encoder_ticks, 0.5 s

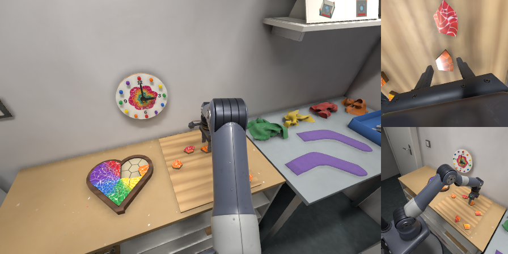R joints 18 58 57 0 66 -110, 616 -180 55, -1 1 -100, 100 3 -1, 60. Torso joints 472. Base. Camera 23 124 710, 73 -26 -63, -34 -94 0
2253,2708,2692,2050,2799,800,60,472,0,0,2048

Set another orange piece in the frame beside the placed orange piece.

2250,2722,2711,2050,2763,784,60,472,0,0,2048
